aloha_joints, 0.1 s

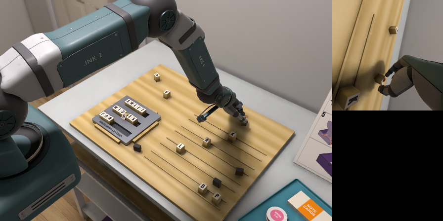R joints 8 74 79 -21 -66, 731 -124 850, 34 -61 -72, 76 63 -17, 18, tips 15 24 124, 15 70 125, 6 43 74. Torso joints 791. Base. Camera -41 -484 1627, 54 50 -68, 67 -74 -1
[0.147, 1.299, 1.382, -0.370, -1.160, 0.19, 0.015, 0.024, 0.124, 0.015, 0.070, 0.125, 0.006, 0.043, 0.074, 0.791, 0.000, 0.000, 0.000]

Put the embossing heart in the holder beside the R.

[0.147, 1.320, 1.365, -0.374, -1.164, 0.19, 0.015, 0.024, 0.124, 0.015, 0.069, 0.125, 0.006, 0.043, 0.074, 0.791, 0.000, 0.000, 0.000]
